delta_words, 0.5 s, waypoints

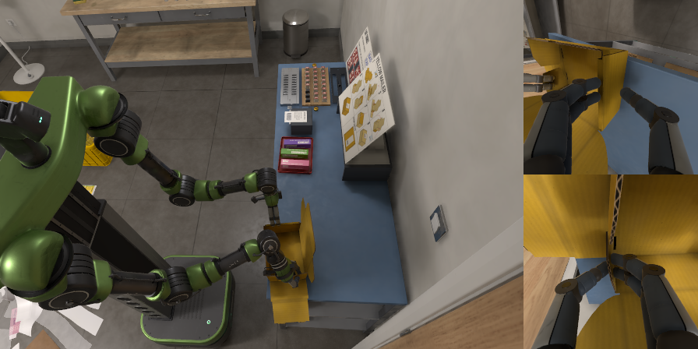R 21 1293 370, 38 92 5, -13 0 99, 0, tips 0 -7 144, 12 6 146, -12 8 147. L -54 1275 602, 9 84 -54, -1 54 84, 27, tips 0 22 145, 12 -22 147, -12 -22 147. Base. Camera 2155, -7 83 55, 100 9 0

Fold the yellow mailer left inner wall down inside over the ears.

R left 1 down 3 tipright 2t500525484i500480489m500478488 L right 1 down 3 near 1 tipaway 1 close 16t500500500i500512497m500502500 B500500500
